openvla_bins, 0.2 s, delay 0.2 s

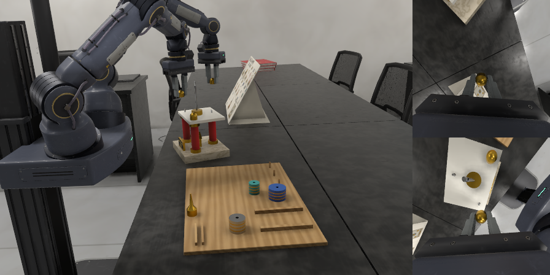R -95 -166 1384, 5 95 30, -80 22 -56, 25. L 28 -245 1598, 6 95 30, -84 -12 53, 25. Base. Camera 483, -6 -95 -31

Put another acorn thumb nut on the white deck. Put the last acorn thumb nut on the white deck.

128 129 128 128 128 128 42 128 128 128 128 128 128 45 128 128 128
